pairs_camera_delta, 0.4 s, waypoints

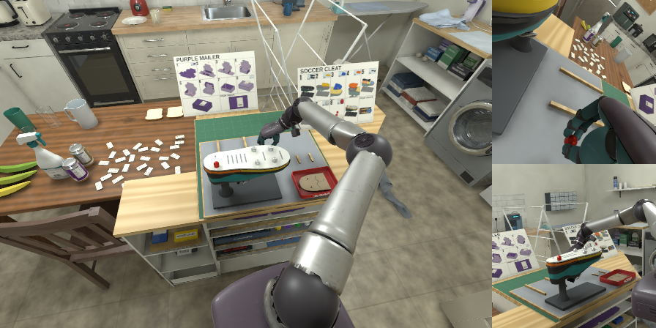R 97 -69 975, 0 65 76, -100 -6 5, 9, tips 15 34 125, 24 56 125, 5 60 125, -10 42 57, -22 42 52. Base. Camera 770, 0 -65 -76

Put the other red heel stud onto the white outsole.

position x=-23 y=-72 z=-112 rotation rx=-0.2 ry=-8.1 rz=-9.3 grip=-9 thumb thumb_x=+1 thumb_y=+14 thumb_z=-4 index index_x=-2 index_y=-6 index_z=-3 middle middle_x=+0 middle_y=-6 middle_z=-3 ring ring_x=+0 ring_y=+1 ring_z=-1 little little_x=+0 little_y=+1 little_z=-1 | base forward=+0 left=+0 turn_left=+0.0
